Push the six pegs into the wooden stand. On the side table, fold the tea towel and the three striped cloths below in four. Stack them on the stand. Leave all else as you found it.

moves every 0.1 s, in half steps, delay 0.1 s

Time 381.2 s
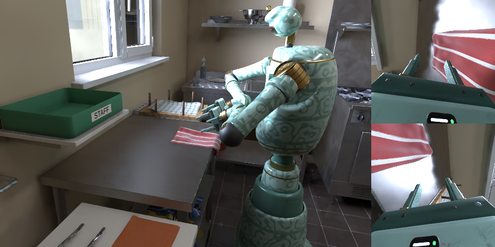C520 R529616604411544510457410505059e575573668 L520617571417544534540590483060e545594482

hold
B498501500
B490506500
B480511500
B471516500
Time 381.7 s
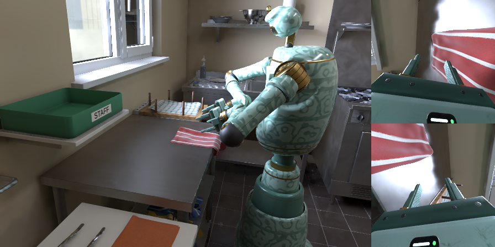C520 R530617604411544510456410505059e576573667 L521618570417544534540590483060e547594481

B463521500
B458524499
B456525499
B457524500
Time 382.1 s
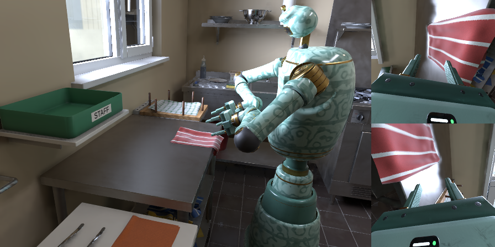C520 R543616591411544510457410505059e589573655 L534617557417544534540590483060e559594469

B461522500
B467519499
B475514499
B485508500
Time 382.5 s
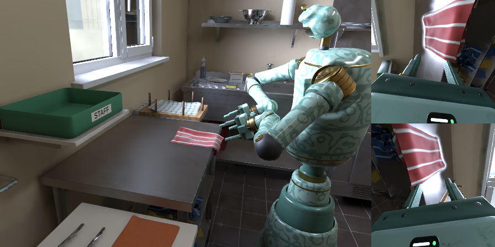C520 R557616578411543510457410505059e603573642 L548617544417543534540590483060e573594456

hold
hold
hold
hold
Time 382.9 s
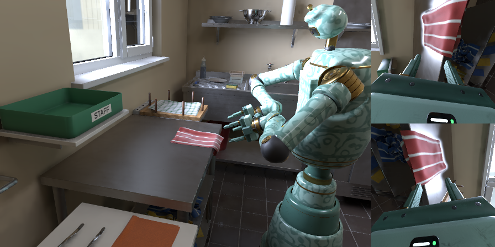C520 R560616575411544510457410505059e606573639 L551617541417544534540590483060e576594453

hold
hold
hold
R500508500500500503504 L502508504501500501503
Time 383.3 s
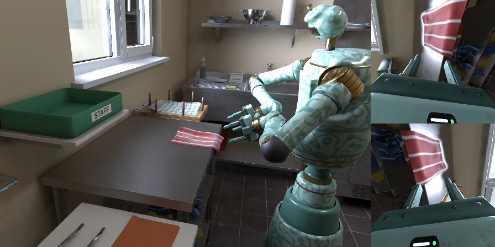C520 R560616575411544510457410505059e606573639 L551617541417544534540590483060e576594453

R500516500500498506508 L503516511502502504507
R500524500502498507500 L503524517503502508500
R499532501502498510505 L503530520504502510505
R499536501500496511500 L505536518504502510500
